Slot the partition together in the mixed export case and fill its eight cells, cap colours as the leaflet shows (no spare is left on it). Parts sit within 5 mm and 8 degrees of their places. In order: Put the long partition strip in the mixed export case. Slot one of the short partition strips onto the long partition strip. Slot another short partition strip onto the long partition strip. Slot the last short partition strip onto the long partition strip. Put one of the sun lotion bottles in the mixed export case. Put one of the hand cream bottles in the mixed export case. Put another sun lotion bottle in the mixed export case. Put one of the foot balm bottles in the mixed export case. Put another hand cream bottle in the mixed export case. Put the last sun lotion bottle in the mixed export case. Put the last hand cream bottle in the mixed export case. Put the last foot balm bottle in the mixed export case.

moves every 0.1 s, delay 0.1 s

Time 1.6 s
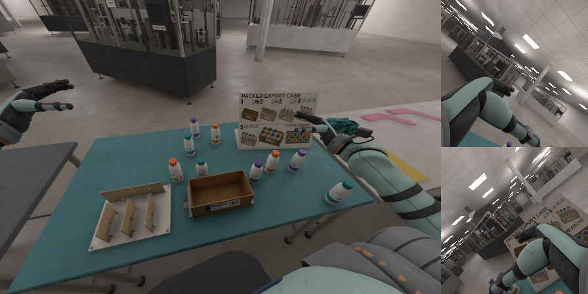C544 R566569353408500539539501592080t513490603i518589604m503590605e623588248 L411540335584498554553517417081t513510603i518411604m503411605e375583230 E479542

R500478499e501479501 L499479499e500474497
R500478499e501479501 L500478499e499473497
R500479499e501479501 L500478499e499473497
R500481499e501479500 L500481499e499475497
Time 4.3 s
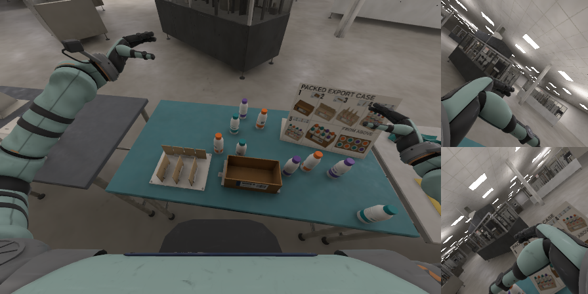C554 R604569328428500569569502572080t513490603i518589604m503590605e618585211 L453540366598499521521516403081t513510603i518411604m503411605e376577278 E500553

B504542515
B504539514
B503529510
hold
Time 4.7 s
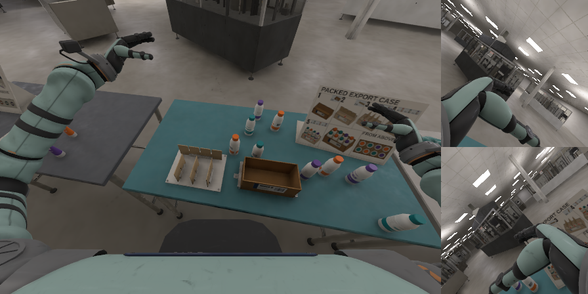C554 R604568328428501569569501572080t513490603i518589604m503590605e624586210 L453540366598497521521516404081t513510603i518411604m503411605e382577277 E500553

hold
hold
hold
hold
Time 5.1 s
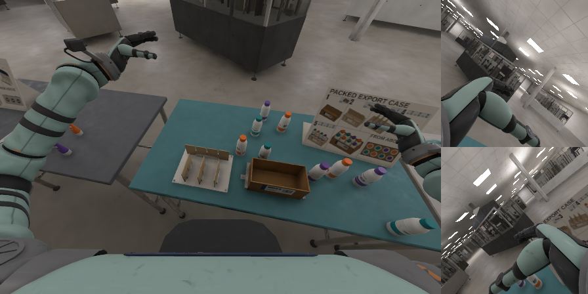C554 R605570328428500569569502572080t513490603i518589604m503590605e621585210 L455539366598499521520516403081t513510603i518411604m503411605e380577279 E500553

hold
hold
hold
hold
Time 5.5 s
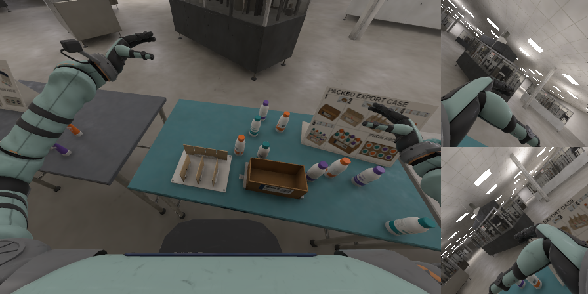C554 R605568328428500569569501572080t513490603i518589604m503590605e624585210 L454540366598498521521516403081t513510603i518411604m503411605e382577278 E500553

hold
hold
hold
Ri501500500m501500500
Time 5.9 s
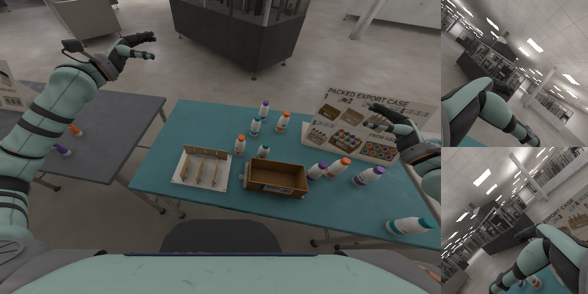C554 R605569328428500569569502572080t513490603i518589604m503590605e622585210 L454540366598498521521516403081t513510603i518411604m503411605e380577278 E500553

Ri502500500
Rm502500500
hold
hold
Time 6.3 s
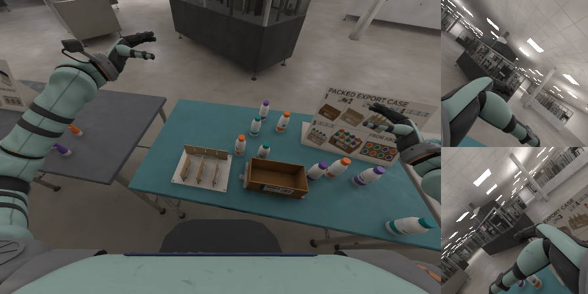C554 R605569328428500569569501572080t513490603i519589604m504590605e623585210 L454540366598498521521516403081t513510603i518411604m503411605e381577278 E500553

hold
hold
hold
hold
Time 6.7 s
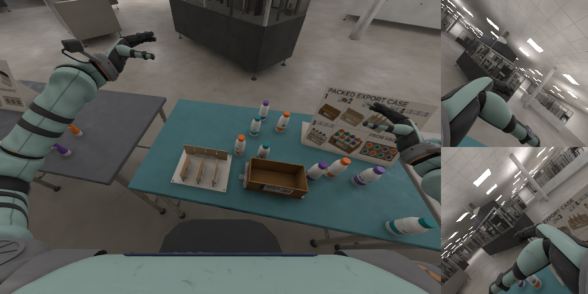C554 R605569328428500569569502572080t513490603i520589604m505590605e622585210 L454540366598498521521516403081t513510603i518411604m503411605e381577278 E500553

Li501500500m501500500
Li502500500
Lm502500500
hold
hold
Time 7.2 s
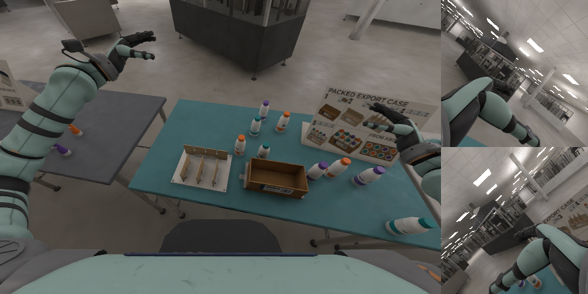C554 R605569328428500569569502572080t513490603i520589604m505590605e623585210 L454540366598498521521516403081t513510603i520411604m505411605e381577278 E500553

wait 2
R490502501499498499500t500503501i500494501m500497500 L498505497499502505500t500497501i500506501m500503500
R480506504497497497500t500508501i500488501m500491500 L497513495499504510500t500492501i500512501m500509500
R473512506496495496500t500511501i500486501m500488500 L501520490500507516500t500489501i500514501m500512500
R468517508494492494500t500512500i500488500m500488500 L506526484501511522500t500488500i500512500m500512500
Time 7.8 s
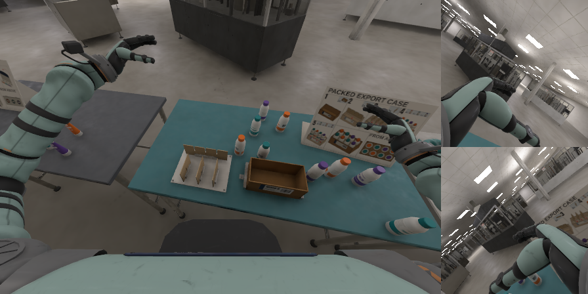C554 R599571330426504567567502574075t513494605i520580606m505584605e621589213 L453545365598509517515517403075t513506605i520420606m505416605e379575277 E500553

R460523510493489492500t500511500i500489500m500488500 L509534477505516528500t500489500i500511500m500512500
R453527511492488490500t500511500i500489500m500488500 L510540471509521531500t500489500i500511500m500512500
R448527511492487489500t500513500i500489500m500488500 L508543468513525531500t500487500i500511500m500512500
R446525511492486489500t500512500i500488500m500488500 L505545469517526529500t500488500i500512500m500512500
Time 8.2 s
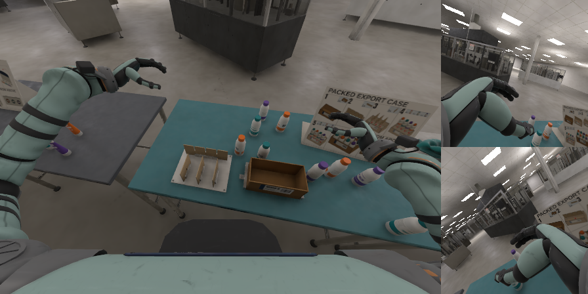C554 R580583334417520553554503584048t513508605i520567606m505570605e623592224 L457562353588548496481526405048t513492605i520433606m505431605e379577275 E500553

R445524510493486488500t500511500i500494500m500488500 L503546472521526526500t500489500i500506500m500512500
R445523509494485487500t500510500i500494500m500495500 L502548475523527524500t500490500i500506500m500505500
R444521508495485487500t500503500m500495500 L501550478525526522500t500497500m500505500
R443520507495486487500t500504500m500497500 L501551481527525521500t500496500m500503500
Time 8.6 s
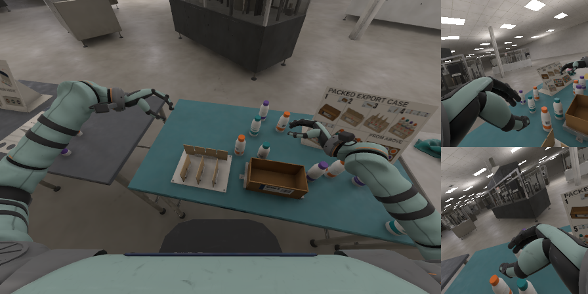C554 R556595339414539532536503593025t513521605i520557606m505558605e621596243 L457585342559580488436538433025t513480605i520443606m505442605e382585273 E500553

R443521506495487487500t500502499i500497499m500497499 L502553483528525520500t500498499i500503499m500503499
R444522506496488486500t501509498i500495499m500495499 L503555486529525519500t501491498i500505499m500505499e515529489
R444525506496490486500t500501500i500499500m500499500 L505555488530524518500t500499500i500501500m500501500
R446528507496493486500t500505499i500498499m500497499 L506553490530522518500t500495499i500502499m500503499
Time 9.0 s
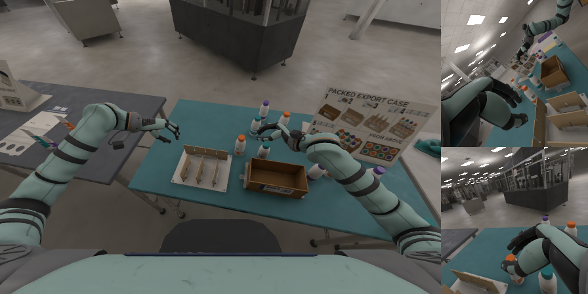C554 R531606341419558513519504598015t513525604i520553605m505554605e610602263 L458610336533594510408534479015t513475604i520447605m505446605e388597267 E500553

R448532509496496485500t499497501i500502501m500502501 L506547491528520516500t499503501i500498501m500498501
R451534509497500485500i500502500 L506539492524517514500i500498500
R458533509499503487500t500497501m500502501 L505529494519512511500t500503501m500498501
R465530508500505489500 L504520496514509508500
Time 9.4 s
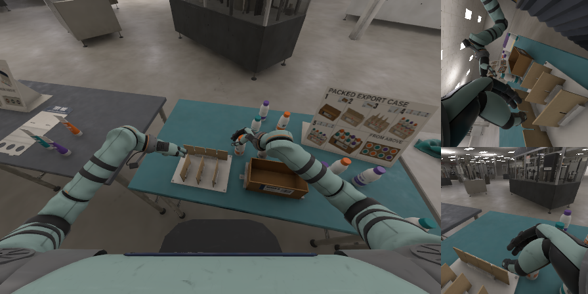C554 R512619345431572506515506599017t513525604i520554605m505554605e595608274 L460628334520591537402516514017t513475604i520446605m505446605e393605262 E500553

R473526507501506492500 L503510497508505505500e507508494
R480521505502506494500 L502503498
R487515503502505496500
R492510502502503497500
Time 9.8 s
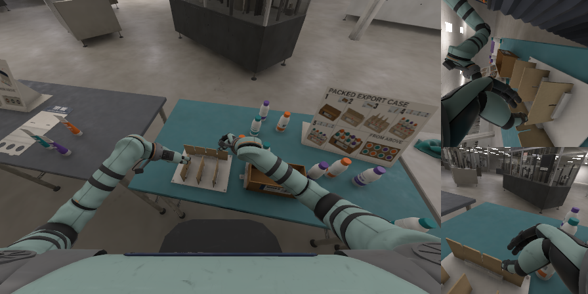C554 R499632349443581513524502597019t513523605i520555605m505555606e577613277 L461634333517586547403506523019t513477605i520445605m505445606e396608259 E500553

R496504501
hold
hold
hold
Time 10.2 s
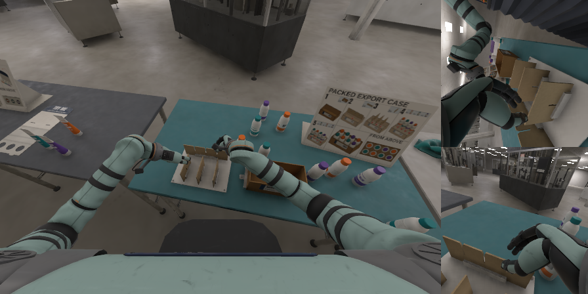C554 R498634350444582515526500597019t513523605i520555605m505555606e575614277 L461634333517586547403506523019t513477605i520445605m505445606e396608259 E500553

hold
hold
R501498499 L500497498
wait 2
L501498499
hold
R501500499500501500500 L501499500
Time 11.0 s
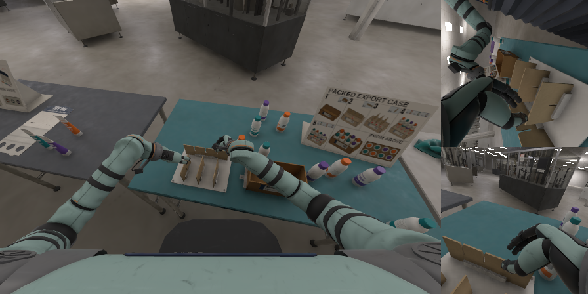C554 R498634350444582515526500597019t513523605i520555605m505555606e576614277 L461633333517586547403506523019t513477605i520445605m505445606e396608259 E500553

R497505501 L503505504
R493510503500501500500 L504511508
R490514504 L504515511501501500500
R489517504t500504500i500498501m500497500 L505517512t500496500i500502500m500503500
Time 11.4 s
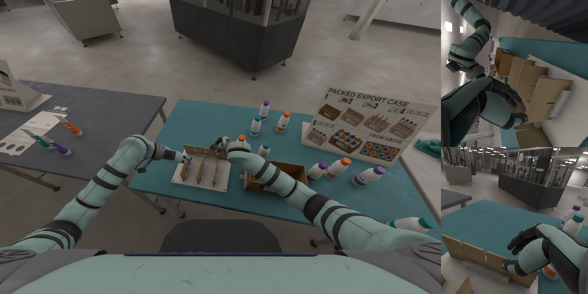C554 R495639351445582515527500596019t513523605i520555605m505555606e572614278 L462638337518586547403506524019t513477605i520445605m505445606e399610261 E500553

R491515503t500506500i500496501m500494500 L504515510t500494500i500504500m500506500
R493510501500500500500t500506500i500495500 L504510507t500494500
R496504499t500506500i500493500m500494500 L503504503t500494500i500504501m500506500
Rt500505500i500493500m500494500 Lt500495500i500504501m500506500
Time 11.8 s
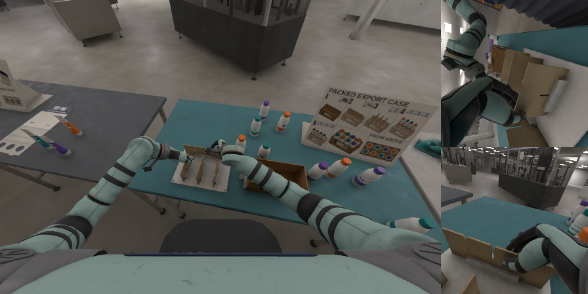C554 R491644352445582515527500596008t513529605i520550606m505549606e569615277 L463644340518586548403506524008t513471605i520449605m505451606e402611262 E500553

Rt500505500i500494500m500494500 Lt500495500i500505500m500506500
Rt500505499i500493499m500494499 Lt500495500i500507500m500506500
Rt500502499i500497499m500498499 Lt500498499i500506499m500502499
Rt500506498i499497499m500497498 Lt500494498i500503499m500503498
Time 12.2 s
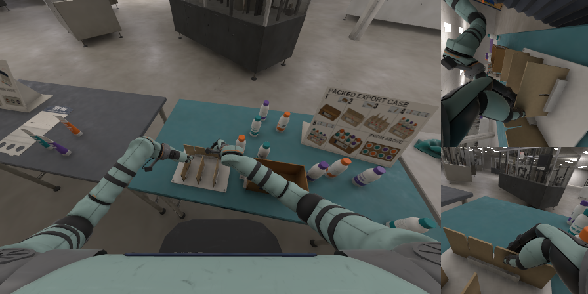C554 R491644352445582515527500596000t513532605i520544606m506545606e569615278 L463643340517586548403506524001t513468605i520454606m506455607e402611263 E500553

Rt501511496i499496498m499495497 Lt501490496i499503498m499505497
Rt501514495i499495498m499494497 Lt501486495i499503498m499506497
Li499504498
Ri498494498 Li499505498m499507497
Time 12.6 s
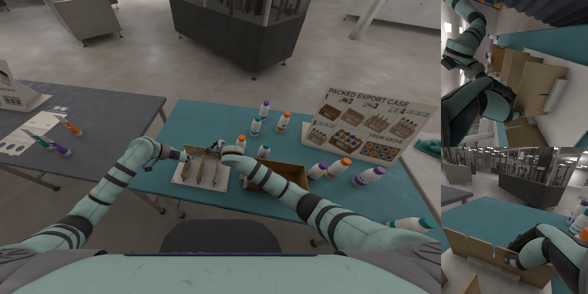C554 R491644352445582515527500596000t513533604i520544605m505545605e569615278 L463643340517586548403506524000t513466604i520455605m505455606e402611262 E500553

R501497499 L501497499m500508496
R501490499m500493497 L501489500
R501481499e501497505 L501479500
R500472499e500495507 L501470499
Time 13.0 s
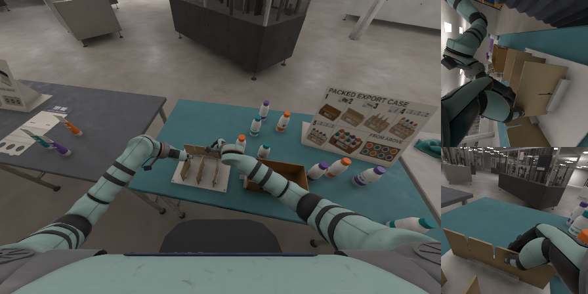C554 R491640352445582515527500596000t512533604i519544606m506545606e569614278 L463639340517586548403506524000t513466604i520455605m507456606e401610264 E500553

R501466499e499495507 L500463499e491489510
R505460494e501496505 L497459499500495500500e489488508
R510458487500498500500 L494461499500490500500e487488505
R519470475500495500500 L492473499500486500500e490493498
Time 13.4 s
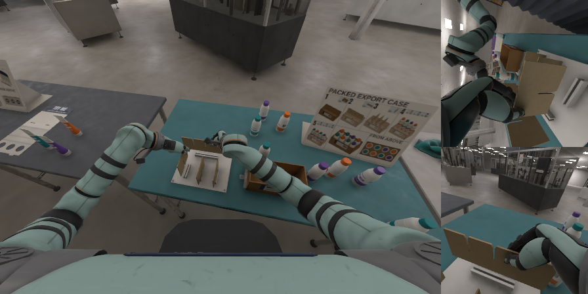C554 R493624350444582515526500597000t513533604i519544606m506544606e570613280 L462623340513586549402506517000t513466604i520455605m507456606e396604266 E500553

R527485465500492500500 L490486499500483500500e495500492
R530493461500488500500 L489492499500482500500e498503489
R530496462500485500500 L489494499500482500500e499504489
R526497468499484500500 L491495499500484500500e500504491
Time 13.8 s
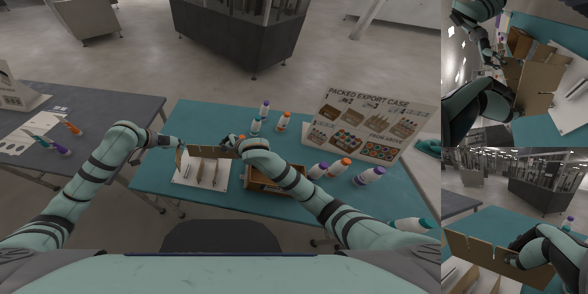C554 R505620334443582506510499600000t513533604i519544606m506544606e587613272 L456619341500586551401506490000t513466604i520455605m507456606e394605263 E500553

R520498474499486500500 L492497499500487500500e501504493
R514499482499490500500 L494497500500491500500e502503496
R508499489499493500500 L496498500500494501500
R504499494
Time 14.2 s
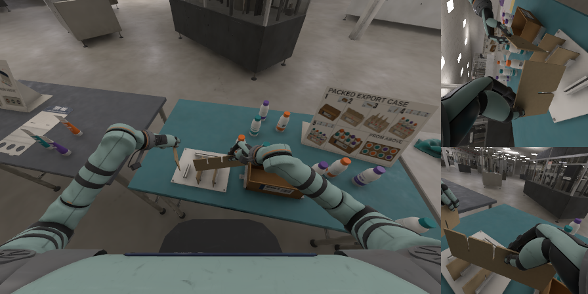C554 R511619326443582496494500600000t513533604i519544606m506544606e598609268 L453618341492586550403506475000t513466604i520455605m507456606e394606260 E500553

hold
Rt502513495
hold
Lt502487495i499504498
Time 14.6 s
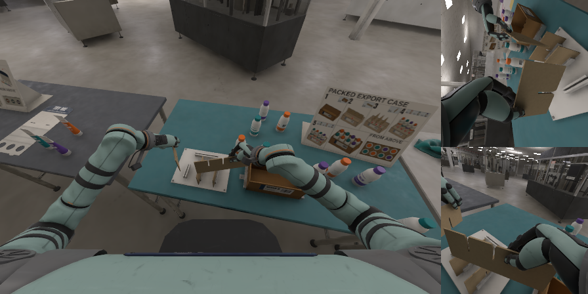C554 R511620325443582496493501600000t513533604i519544606m506544606e599609268 L453618341492586550403505475000t513466604i520455605m507456606e394606260 E500553

B500493500
B499481500
L504498499500500500500 B498468500
B497456499
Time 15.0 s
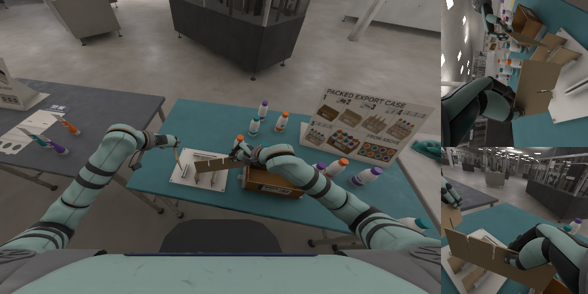C554 R513620325444582496493501600000t513533604i519544606m506544606e603609267 L454619341493587550403506475000t514466604i520454605m507456606e398606260 E500553

Lm498508496 B497447499
B497441499
B496439499
B496441500
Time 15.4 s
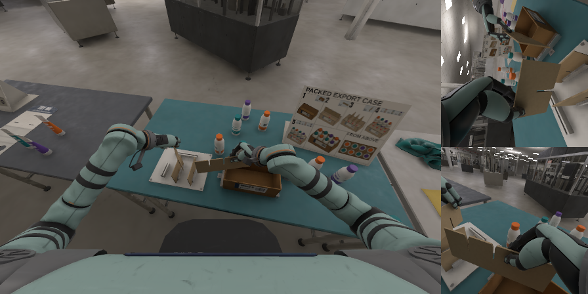C554 R512620325443582496493501600000t513533604i519544606m506544606e596609268 L453618341492586550403505475000t514466604i520454605m506456605e391607261 E500553

B497446500
B497453499
B498463499
B499475500
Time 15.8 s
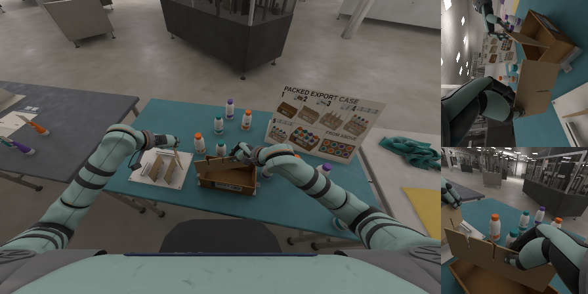C554 R511620325442582496493501600000t513533604i519544606m506544606e597609268 L452618341492586550403505475000t514466604i520454605m506456605e392606260 E500553

B499489500
hold
hold
hold
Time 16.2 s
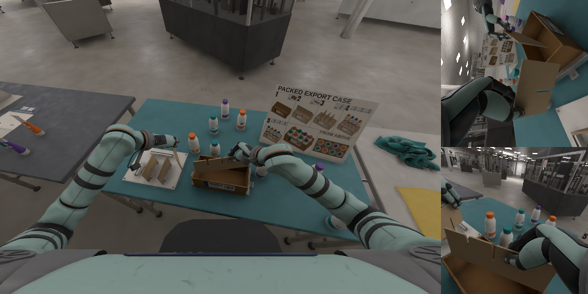C554 R511620325443582496493501600000t513533604i519544606m506544606e598609268 L452618341492586550403506475000t514466604i520454605m506456605e394606260 E500553

hold
hold
hold
Lt500488495i499504499
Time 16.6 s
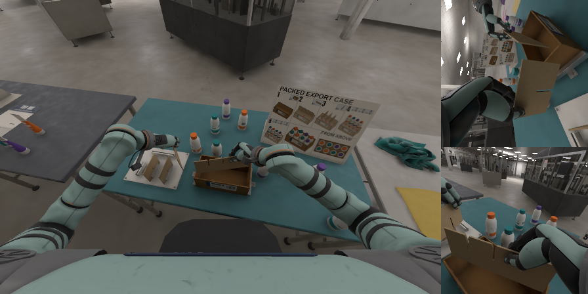C554 R512620325443582496493501600000t513533604i519544606m506544606e599609268 L453618341492586550403506475000t514466604i520454605m506456605e394606260 E500553

hold
R498498499
hold
R501499498502500501500
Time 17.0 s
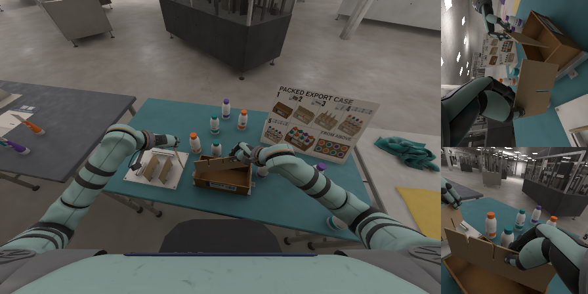C554 R512619325443582496493501600000t513533604i519544606m506544606e599609268 L453618341492586550403506475000t514466604i520453606m506456605e395606260 E500553

R502500498505500502500t502512496i499494498m498493496
R501501497506499502500
R500504497505499502500
R500508498503500501500
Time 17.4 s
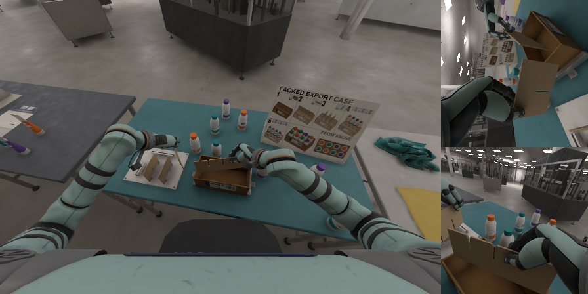C554 R511621325441581501492493599000t513533604i520544606m505544605e599610263 L453618341492586550403506475000t514466604i520454606m506456605e394606260 E500553

R500510498501501500500m500495497
R500510497500505500500
R500510496500510500500
R500510494500514500500
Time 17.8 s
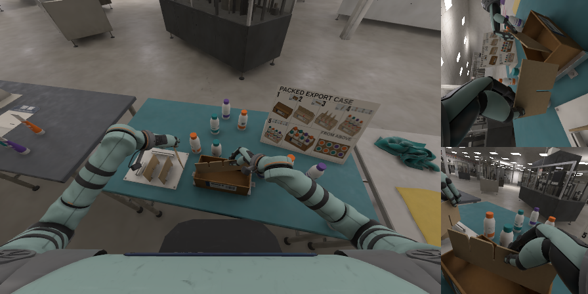C554 R511626324441580506500492600000t513533604i520544606m505544605e596614257 L453618341492586550403506475000t514466604i520454606m506456605e394606260 E500553

R500511493501516500500
R500513493501516500500
R500514494500514500500 L501498499
R500519496500509500500 L508499498500501500500
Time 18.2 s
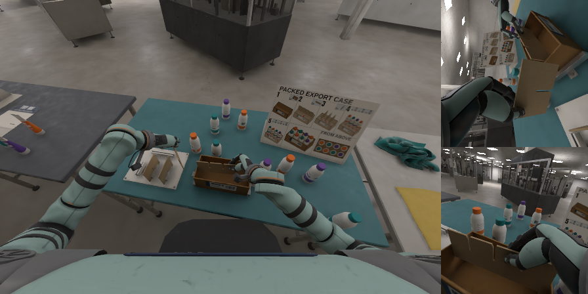C554 R512631323443580518520492598000t513533604i520544606m505544605e589620249 L453618341492586550403506475000t514466604i520454606m506456605e394606260 E500553

R500524498 L517499496500502501500t499488495m498508495
R501523499e504499496 L528499494501503502500
R502520500 L538499492501504502500
R501515500 L545498491500505502500e524509517
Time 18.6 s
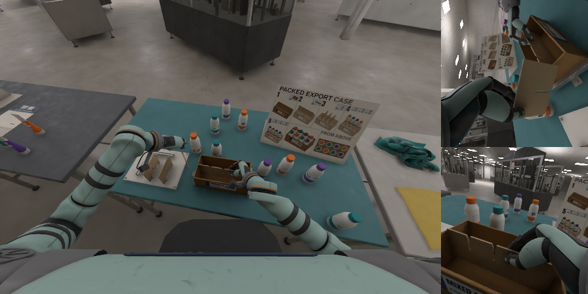C554 R512642322444580521526492596000t513533604i520544606m505544605e586622243 L464618339492586551402504479000t513466604i520454606m504457605e400609265 E500553

R501509499 L546498490500506502500m500506497e528509519
R501504499 L543499490500506502500e527507517
L539499491500505502500
R500499499 L528499494500503501500
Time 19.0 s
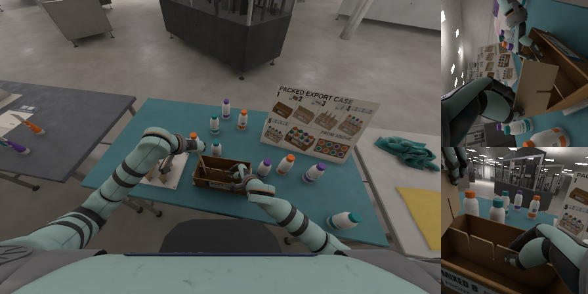C554 R512645322444580521525492596000t513533604i520544606m505544605e587622242 L483618335493586551401500487000t513466604i520454606m504457605e411612272 E500553

L516501496501502500500
L507501497501502500500
L502499498500501500500
hold
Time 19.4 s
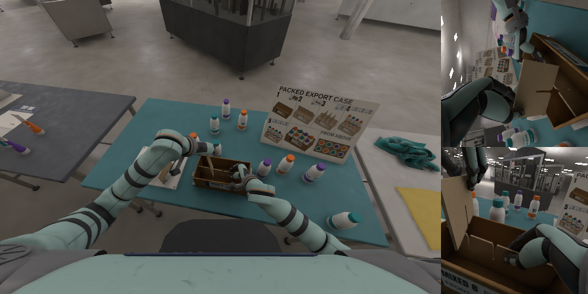C554 R512645322444580521525492596000t513533604i520544606m505544605e587622242 L487619334494585552401500489000t513466604i520454606m504457605e414613273 E500553

hold
R500499499500498500500 L499499500498501499500
R500499499500497500500 L499501500496502499500
R500499499500498500500 L500505500
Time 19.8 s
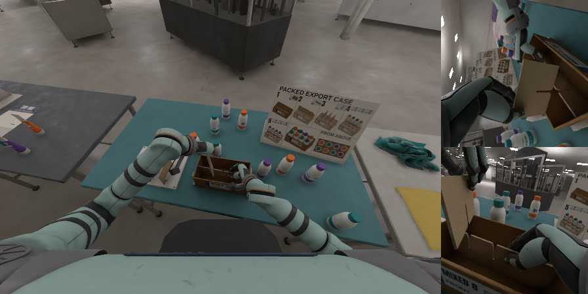C554 R512645322444580520524492597000t513533604i520544606m505544605e587621243 L487619334495586550400500490000t513466604i520454606m504457605e414612274 E500553

Rt500512496i498493497m500495498 L500508500499502500500t499488495
L501506499499505500500
L502503499500508500500
L502501500500512500500
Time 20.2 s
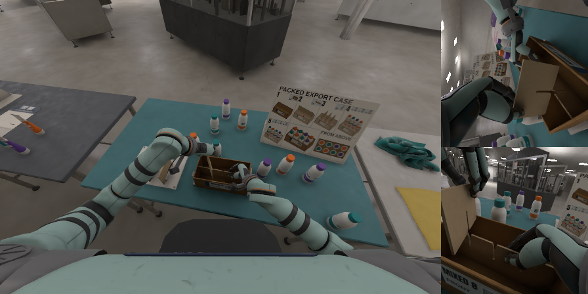C554 R512645322444580520523492597000t513534605i520544606m506544605e588621243 L488623334499587548400500498000t513466604i520454606m504457605e412611274 E500553

R500499500 L503501500500515499500e496494506
L503501500500516499500
L504501500500516500500
L504502500500515500500
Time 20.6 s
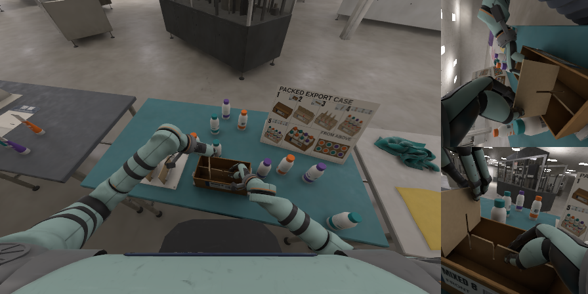C554 R512645322444580520523492597000t513534605i520545606m506544605e588621243 L490624334511588547402501521000t513466604i520454606m504457605e410608277 E500553

L503504500500513500500
L502510499500509500500
L501515499500507500500
L501515498500505500500
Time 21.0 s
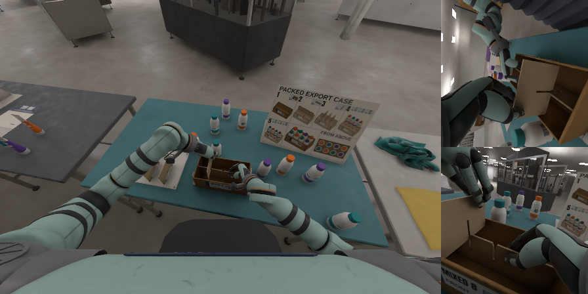C554 R512645322444580520523492597000t513534605i520545606m506544605e588621243 L491629335518587545407501536000t513466604i520454606m504457605e411608279 E500553

L501512498500503500500
L500506499
Le503503499
hold
